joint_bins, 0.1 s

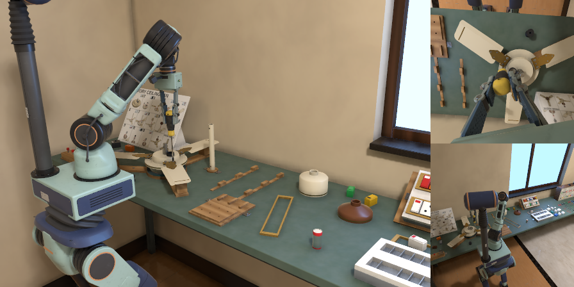R joints 52 41 91 108 -42 79 -148, 432 84 255, -3 -2 -100, -32 95 -1, 31. Torso joints 322. Base. Camera -651 -1167 689, 69 65 -31, 67 -74 -3

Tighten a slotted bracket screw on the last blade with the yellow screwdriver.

128 119 121 128 137 122 159 40 128 128 128 128
